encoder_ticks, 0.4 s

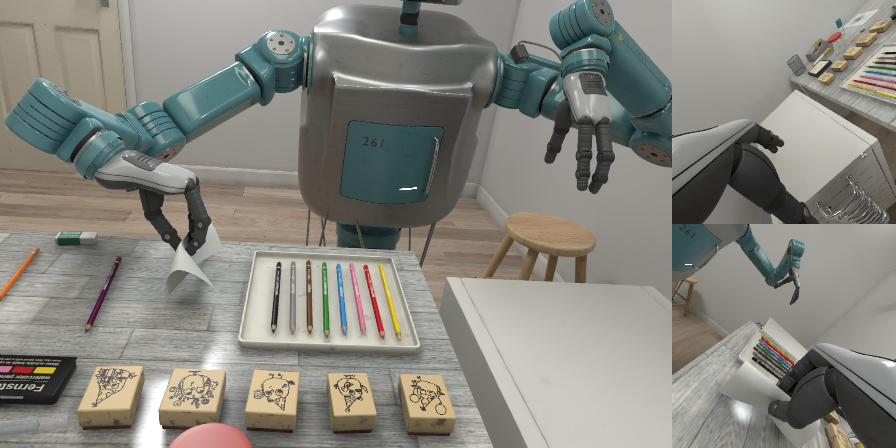R joints 71 47 -17 69 103 -99 -68, 601 -335 60, 6 31 -95, 15 94 32, 1, tips 14 33 124, 21 48 125, 4 51 125. L joints 96 45 -43 132 67 -115 67, 510 200 166, 0 0 -100, -100 0 0, 96, tips 15 12 123, 21 -106 124, 4 -106 125. Torso joints 91. Camera 1203 -201 380, -90 9 -42, 5 99 9
2855,2578,1856,2834,3222,919,1275,1,14,33,124,21,48,125,4,51,125,3145,2561,1561,3551,2808,734,2810,96,15,12,123,21,-106,124,4,-106,125,91

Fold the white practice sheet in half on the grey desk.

2790,2543,1941,2752,3331,926,1196,0,16,43,121,21,43,122,4,47,123,3145,2561,1561,3551,2808,734,2810,96,15,12,123,21,-106,124,4,-106,125,91
